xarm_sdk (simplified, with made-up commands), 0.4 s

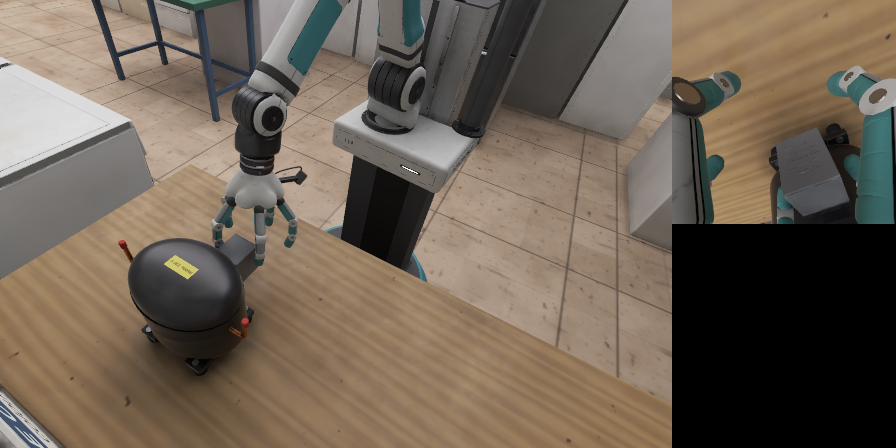R 553 -20 99, 23 7 -97, 93 28 24, 122, tips 0 -70 147, 67 -21 146, 42 57 147, -37 54 148, -67 -22 146. Base. Camera 880 355 635, -61 -35 -71, -58 81 9
arm.set_servo_cartesian([553.1, -20.3, 98.8, 166.3, -0.1, 106.9])
arm.set_gripper_position(653)
arm.move_thumb(0.0, -70.5, 146.7)
arm.move_index(66.8, -21.5, 146.5)
arm.move_middle(41.9, 57.2, 146.7)
arm.move_ring(-36.6, 53.6, 147.6)
arm.move_little(-67.3, -21.9, 146.4)
base.move(0.0, 0.0, 0.0)

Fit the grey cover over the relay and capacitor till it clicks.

arm.set_servo_cartesian([546.3, -21.9, 98.8, 166.4, -0.1, 107.2])
arm.set_gripper_position(656)
arm.move_thumb(0.0, -70.6, 146.7)
arm.move_index(67.2, -21.5, 146.4)
arm.move_middle(42.0, 58.1, 146.4)
arm.move_ring(-38.2, 53.7, 146.5)
arm.move_little(-67.0, -21.9, 146.5)
base.move(0.1, 0.0, 0.0)
